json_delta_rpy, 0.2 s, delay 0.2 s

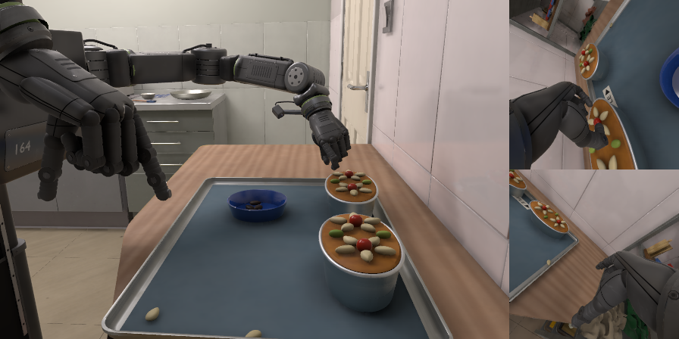R 419 -310 1165, 0 0 -100, 99 13 0, 61, tips 12 -11 103, 13 89 104, 5 36 62, -8 33 55, -18 33 50. L 602 225 1038, 25 9 -96, -32 95 1, 21, tips 14 -17 91, 14 -63 91, 5 -37 62, -8 -35 54, -18 -33 48. Base. Camera 607 -600 1273, -19 94 -28, 98 19 -2

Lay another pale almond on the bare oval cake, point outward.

{"right": {"position": {"x": -0.3, "y": 0.4, "z": 0.2}}, "left": {"position": {"x": -25.0, "y": 16.5, "z": 16.8}, "grip": 0.69, "thumb": {"thumb_x": 3.0, "thumb_y": 10.8, "thumb_z": 1.7}, "index": {"index_x": 0.6, "index_y": -5.7, "index_z": 0.0}, "ring": {"ring_x": 0.0, "ring_y": -0.3, "ring_z": 0.9}}}
